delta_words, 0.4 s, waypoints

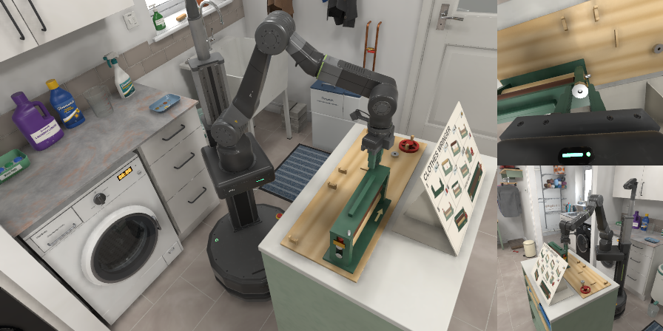R 301 748 802, 0 100 -1, 72 0 70, 29. Base. Camera 937, -10 66 75, 99 15 0

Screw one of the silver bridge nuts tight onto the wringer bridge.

R right 0 cw 34 close 29 B500500500
